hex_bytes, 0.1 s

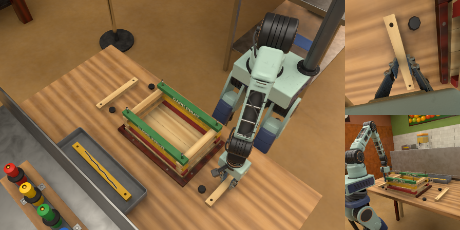R 205 1129 490, 0 100 0, -72 0 70, 27. Base. Camera 1154, -1 81 58, 100 1 0

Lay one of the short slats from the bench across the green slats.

8038007B9800800800FFF800800800
